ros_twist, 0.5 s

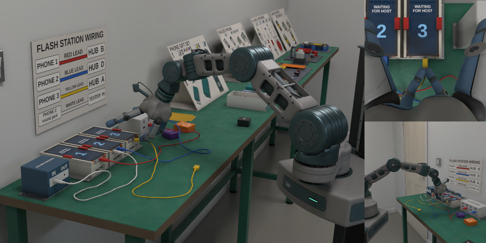R 427 -472 62, 29 -35 -89, -94 3 -33, 117, tips 0 -126 136, 128 0 134, 0 10 153, -10 0 154. Base. Camera 1118 1113 645, -45 -84 -29, -89 46 3

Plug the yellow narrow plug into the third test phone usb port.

twist: {linear: {x: 0.007, y: -0.006, z: 0.001}, angular: {x: 0.11, y: 0.09, z: -0.01}}
gripper: {position: 0.102}
thumb: {thumb_x: 0.000, thumb_y: 0.000, thumb_z: 0.000}
index: {index_x: 0.000, index_y: 0.000, index_z: 0.000}
middle: {middle_x: 0.000, middle_y: 0.000, middle_z: 0.000}
ring: {ring_x: 0.000, ring_y: 0.000, ring_z: 0.000}
cmd_vel: {linear: {x: 0.000, y: 0.000}, angular: {z: 0.000}}
